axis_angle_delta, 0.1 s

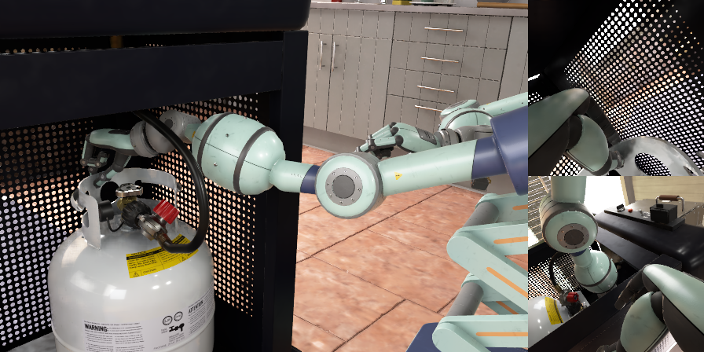R 406 110 634, 76 30 -57, 29 62 72, 36, tips 15 12 124, 15 81 125, 6 44 74, -10 40 66. L 845 369 592, 47 18 -87, -84 -22 -50, 0, tips 9 -35 124, 17 -50 123, 6 -45 62, -11 -43 56. Camera 67 973 922, 52 -79 -32, -83 -55 3

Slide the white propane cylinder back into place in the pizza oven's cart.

right position: 0.1 0.0 0.0; rotation: -0.27 0.96 0.05 0.1; gripper: 3.6; thumb: 0.0 0.0 0.0; index: 0.0 0.0 0.0; middle: 0.0 0.0 0.0; ring: 0.0 0.0 0.0
left position: 0.1 0.1 -0.3; rotation: 0.25 -0.75 -0.62 0.4; thumb: 0.1 0.0 0.0; index: 0.0 -0.1 0.0; middle: 0.0 0.0 0.0; ring: 0.0 0.0 0.0
